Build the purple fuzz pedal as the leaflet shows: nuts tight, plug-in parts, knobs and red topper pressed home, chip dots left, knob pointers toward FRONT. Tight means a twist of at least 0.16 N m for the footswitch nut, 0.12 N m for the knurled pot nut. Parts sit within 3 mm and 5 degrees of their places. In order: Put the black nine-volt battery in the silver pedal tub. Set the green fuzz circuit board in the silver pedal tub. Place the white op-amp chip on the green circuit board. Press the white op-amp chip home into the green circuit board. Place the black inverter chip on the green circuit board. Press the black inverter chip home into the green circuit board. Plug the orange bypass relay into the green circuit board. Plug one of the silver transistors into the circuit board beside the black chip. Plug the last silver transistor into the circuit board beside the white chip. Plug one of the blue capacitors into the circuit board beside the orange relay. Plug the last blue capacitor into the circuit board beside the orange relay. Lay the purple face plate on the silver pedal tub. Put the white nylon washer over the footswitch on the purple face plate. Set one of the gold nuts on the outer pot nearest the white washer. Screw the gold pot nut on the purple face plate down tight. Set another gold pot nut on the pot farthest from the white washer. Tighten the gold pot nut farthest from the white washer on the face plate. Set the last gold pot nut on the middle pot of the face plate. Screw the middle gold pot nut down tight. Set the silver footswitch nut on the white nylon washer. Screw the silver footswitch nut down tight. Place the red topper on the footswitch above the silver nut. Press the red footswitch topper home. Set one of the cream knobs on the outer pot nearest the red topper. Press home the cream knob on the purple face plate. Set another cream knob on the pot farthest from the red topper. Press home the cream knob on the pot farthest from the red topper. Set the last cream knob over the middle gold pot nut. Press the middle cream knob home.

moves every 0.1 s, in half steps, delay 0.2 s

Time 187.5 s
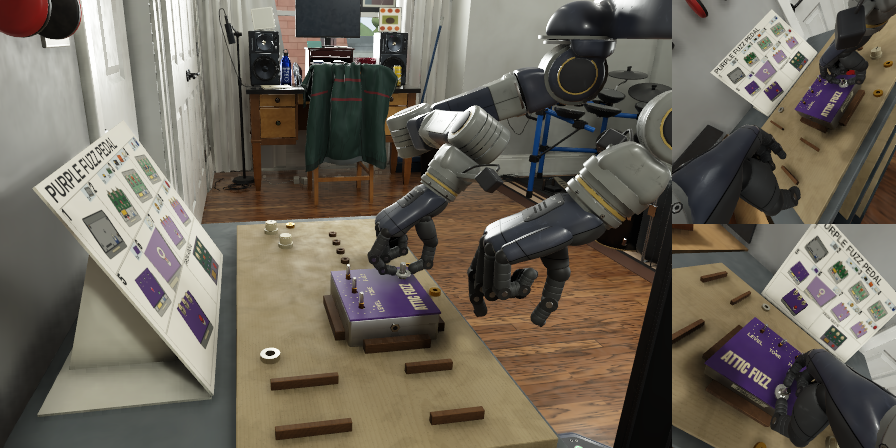C520 R524586431502600500402502481009t518530607i518563608m506545563r490542556l478542551e538545514 L546568374498600501597502476028t515483624i515424625m506457574r490460566l479461559e629555330

R501500501
hold
hold
Rt500505498i500495498r500501500
Rt500502499i500498499
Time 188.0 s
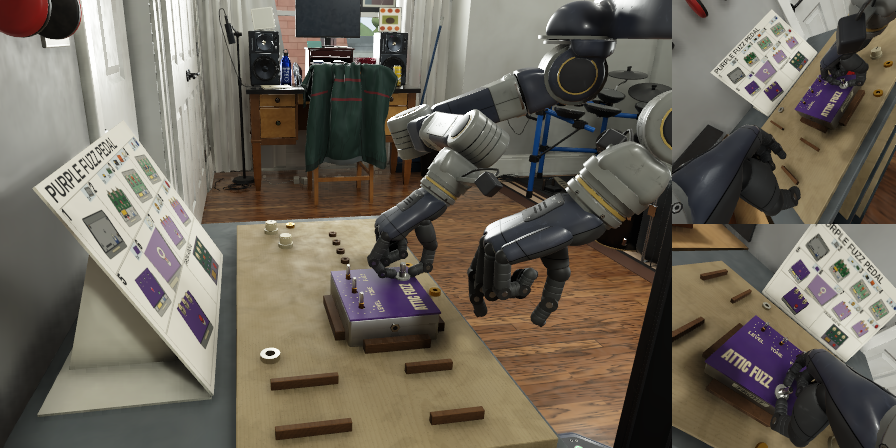C520 R524587432502600500402502481009t518530607i518563608m506545563r490542556l478542551e538545514 L546568374498600501597502476028t515483624i515424625m506457574r490460566l479461559e629555330

Rt500499500i500501500r500499500
Rt500498500i500502500r500499500
Rt500496500i500504500
Rt499495500i499506500m500499504r500500503l500499503
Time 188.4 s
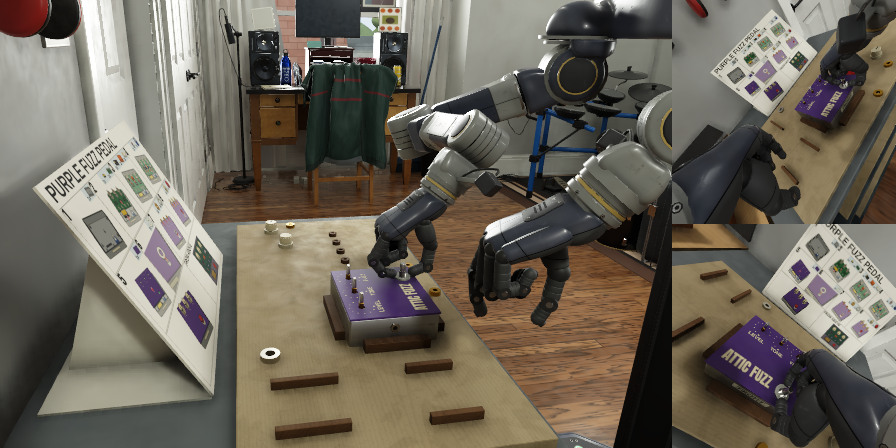C520 R524587431502600500402502481010t517530607i518563608m506545563r490542556l478542551e538545514 L546568374498600501597502476028t515483624i515424625m506457574r490460566l479461559e629555330

Rm500498507r500499503
Rm500498507r500499507l501498506
Rm500500506l500499503
Rm500501504l501498503
